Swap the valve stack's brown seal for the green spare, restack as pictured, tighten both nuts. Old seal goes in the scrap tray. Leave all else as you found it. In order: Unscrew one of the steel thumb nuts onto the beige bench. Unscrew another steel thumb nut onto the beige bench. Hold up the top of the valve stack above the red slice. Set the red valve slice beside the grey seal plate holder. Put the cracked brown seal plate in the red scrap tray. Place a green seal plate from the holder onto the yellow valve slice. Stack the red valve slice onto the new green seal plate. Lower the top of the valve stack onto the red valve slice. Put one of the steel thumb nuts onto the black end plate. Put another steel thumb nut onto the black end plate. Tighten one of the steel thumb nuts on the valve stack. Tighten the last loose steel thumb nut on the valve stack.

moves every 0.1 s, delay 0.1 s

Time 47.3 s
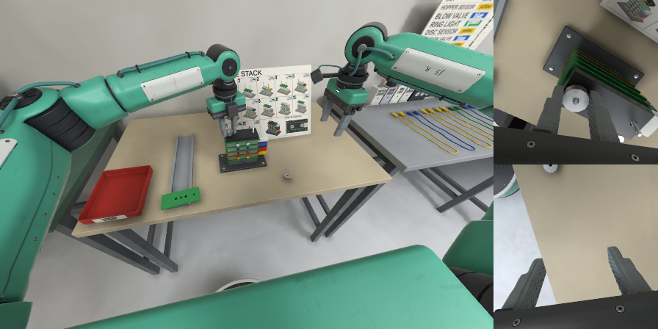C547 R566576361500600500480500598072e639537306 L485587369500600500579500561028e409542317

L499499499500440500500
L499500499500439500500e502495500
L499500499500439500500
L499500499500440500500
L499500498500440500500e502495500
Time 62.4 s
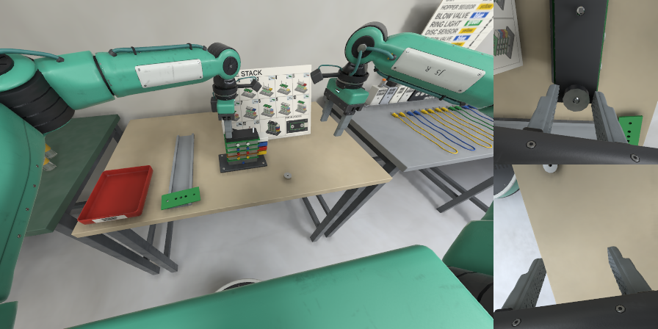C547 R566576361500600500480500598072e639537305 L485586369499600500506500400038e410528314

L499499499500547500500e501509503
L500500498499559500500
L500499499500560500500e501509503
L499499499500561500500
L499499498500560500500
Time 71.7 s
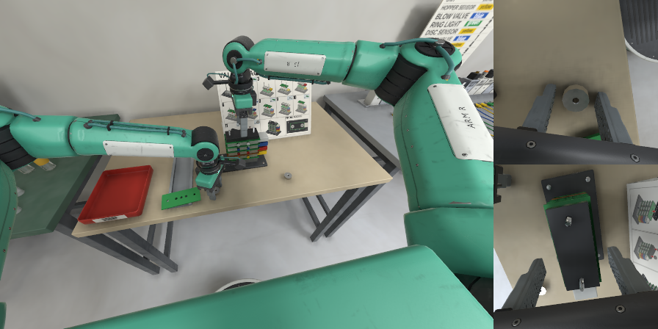C547 R496585370500600500480500598072e584530340 L473623333500600500474500403046e387544308

R500532499e498514504 L493472498500506500500
R500530499 L484466497500511500500
R500524498 L473464497500518500500
R500518498 L465467497500525500500
R500509500 L462470497500531500500
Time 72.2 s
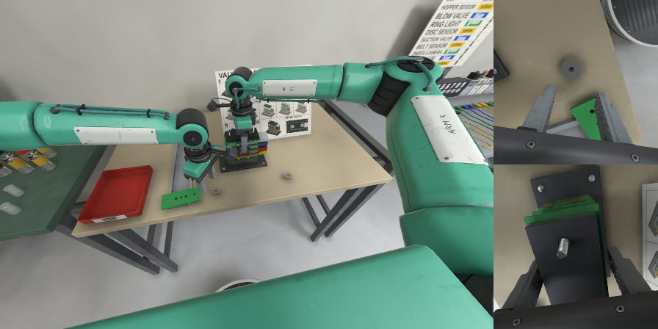C547 R496602370500600500480500598072e584537341 L467608332500600500459500409046e381537302

R500505499500500500460 L464472497500534501526e474493475
R500502499500500500460 L469475499501538501500e479494478
R500500499500500500460 L476478501501542501500
R500500499500500500490 L481480503502546502500
R500500499500500500490 L484482504502548502500
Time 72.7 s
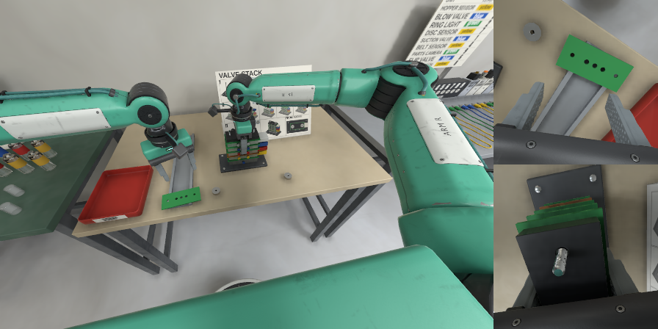C547 R496605370500600500480500598056e584539342 L450594332500600501412501453072e367534289

R500500499500500500490 L486483504502549501500e491502490
R500499499 L487483504502549500500e490502489
R500496499 L487482504502550499500e490503489
R500491499 L487482504502550499500e491504490
R500482499 L487482503502549499500
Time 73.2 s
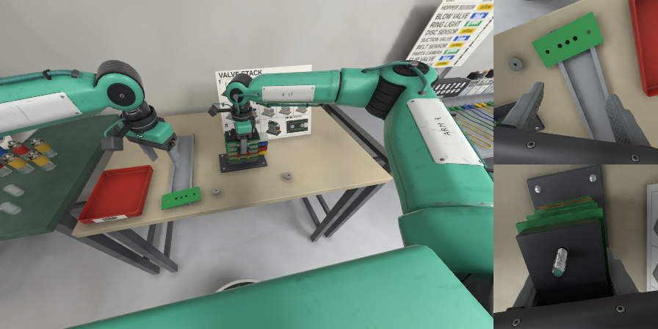C547 R496605370500600500480500598056e584538342 L442585334503600505408501540072e362535282

R501474499 L487483502502548499500
R501469499 L488485501502543499500
R501469499 L491487501501536498500
R500472499 L494491501500525499500e499501499
R500476499 L497494500500515500500
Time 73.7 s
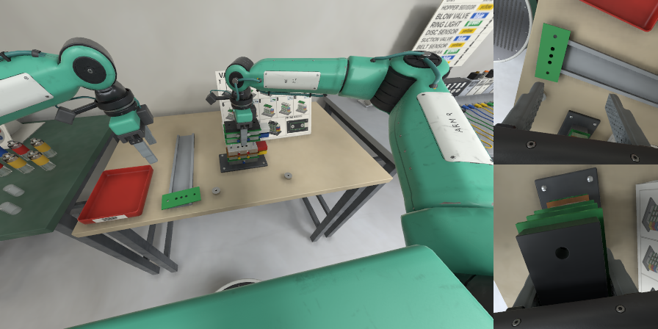C547 R496593370500600500480500598056e585533341 L435577336510599503466500594072e358538278

R500481499 L499496499501507500500
R501487499
hold
L501499499500500500500
R501497499
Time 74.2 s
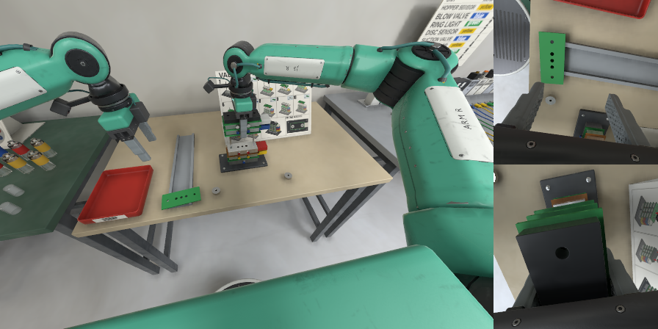C547 R496586370500600500480500598056e585530340 L434575336511599502480500598072e357538277

L501499499
hold
hold
hold
R502497498
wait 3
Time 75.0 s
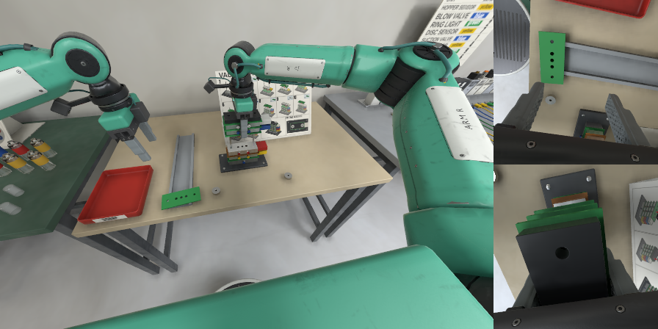C547 R496586370500600500480500598056e585530340 L434575336511599502480500598072e357538278

R500493499
R501489499 L502499499
R501481499 L508499502
R504477499e499489497 L516499507
R510476499e505489495 L528500514
R519480499e511493495 L539501521
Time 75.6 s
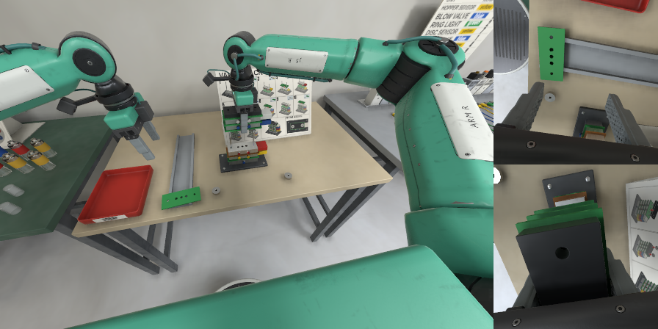C547 R497580370500600500480500598056e585527339 L437575338511599502480500598072e360537281

R530486500e522498493 L547501525
R539492500e531501490 L550500526
R545495500e535504488 L550500526
R547496500e536505486 L549500526
R547497499e535505485 L548500526
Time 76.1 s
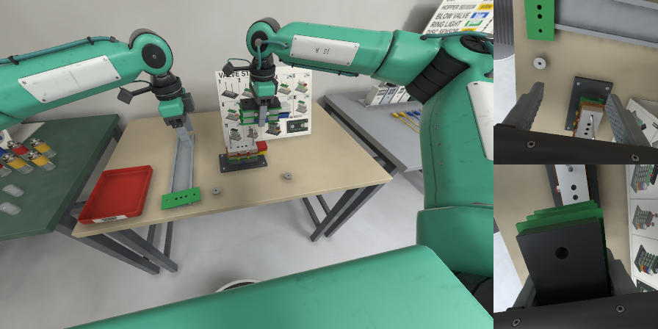C547 R513575370500600500480500598056e599526334 L460576351510599501480501598072e379535299

R547497499e534507484 L548501526
R547496500e533506482 L547501525
R547497500 L544500524
R547497499 L537499520
R546497499 L529500516
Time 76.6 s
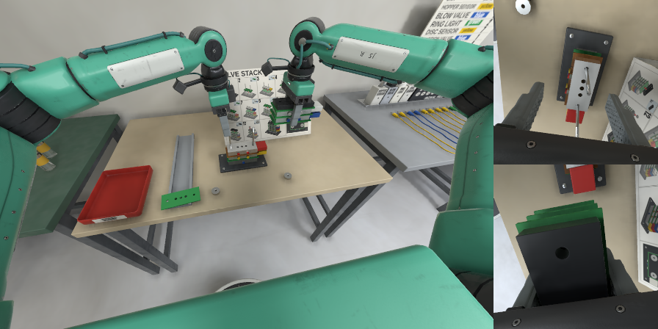C547 R538575371499600500480500598056e618530323 L485577365510599501480501598072e403534313

R544496499 L519500511
R542496499 L511499506
R535496499e517504484 L504499502
R526496499e512502488 Le504498501
R517496499e507502493
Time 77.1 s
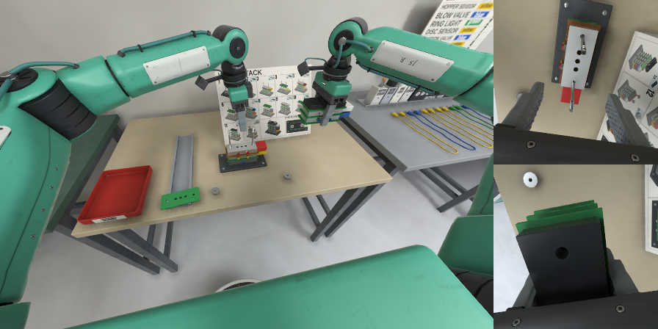C547 R561575371499600500480500598056e632535312 L495577371510599502480500598072e414535317

R510497499e504501496
R505497499 L499499498
hold
hold
hold
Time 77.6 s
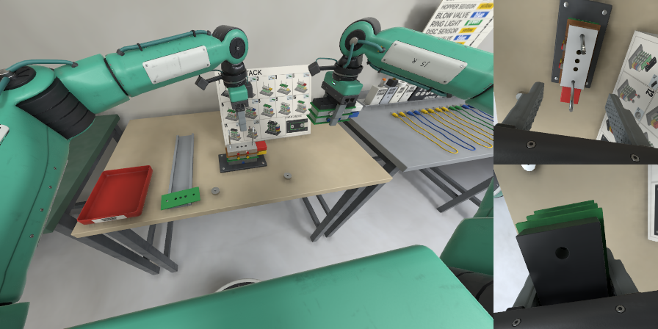C547 R567575372500600500480500598056e635535310 L495577371510599502480500598072e414534317

hold
hold
R497496498 L498499498
L497499498
hold
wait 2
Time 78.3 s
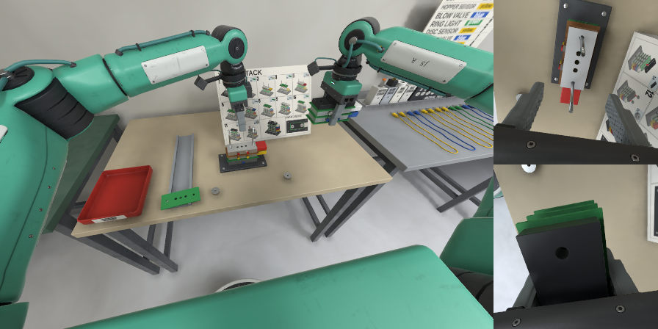C547 R566575372500600500480500598056e635535310 L495577371511599502480500598072e414534317

L500503499
L499509499
L499519499
L499528498
L499534498
L499536498e501518504
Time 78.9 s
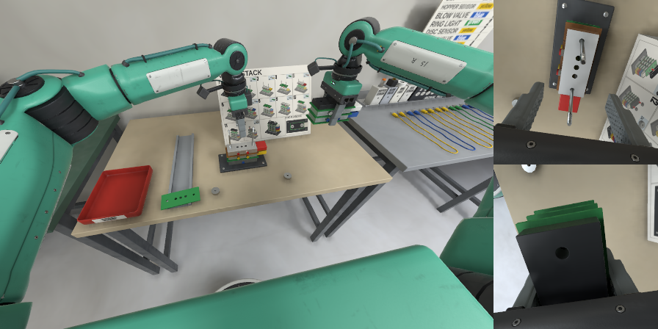C547 R566575372500600500480500598056e635535310 L495586371510599502480500598072e413538317

L500535498e501517503
L500530498e502516503
L499524498
L499516499
L499509499
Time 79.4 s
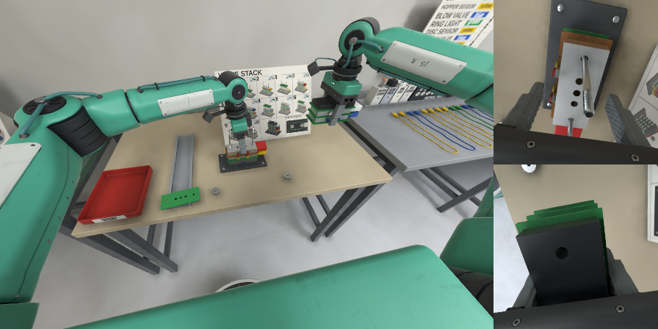C547 R566575372500600500480500598056e635535310 L495603371510599502480500598072e412547318

L499504498
L499501498
hold
L499499499500501500460
L499498499500501500460
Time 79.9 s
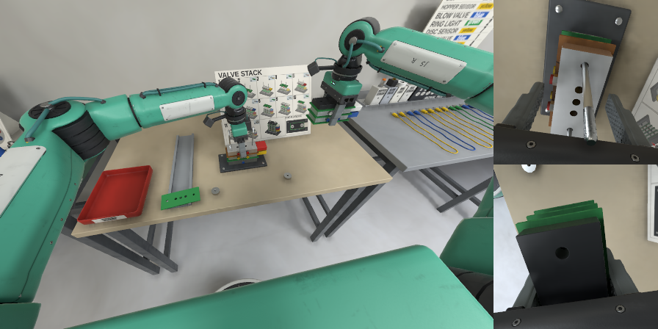C547 R566575372500600500480500598056e635535310 L495606371510599502480500598072e412548318

L500498499500500500460
L500498498500500500460
L499498498500500500490
L499494498500500500490
L499487499501500500490
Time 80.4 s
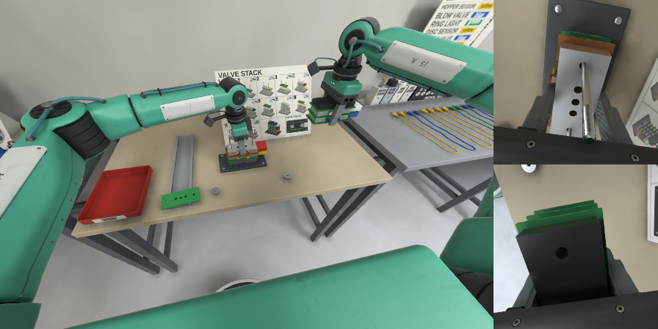C547 R566575372500600500480500598056e635535310 L495606371510599501481501598046e412549318

L499476499
L499468498
L499463498e505480499
L499461499
L499460499
